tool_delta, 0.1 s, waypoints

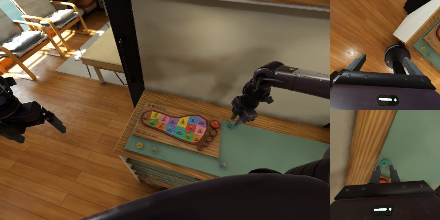R 340 614 376, 0 100 0, 21 0 -98, 26. L -385 421 209, 0 100 0, 96 0 29, 110. Base. Camera 677, 0 81 58, 100 0 0

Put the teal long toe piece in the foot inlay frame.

R500499512500500500500 L500500500 B500500500
